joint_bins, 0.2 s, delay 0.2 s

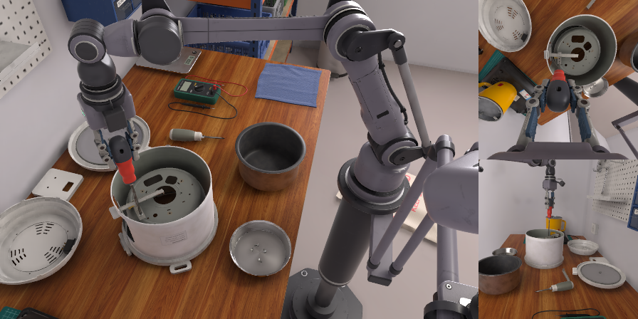R joints -24 31 87 0 88 -114, 505 230 337, 2 2 -100, -67 -74 -3, 33. Camera 162 634 868, 18 -64 -75, -96 -27 0

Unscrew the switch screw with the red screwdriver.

129 129 127 129 129 47 0
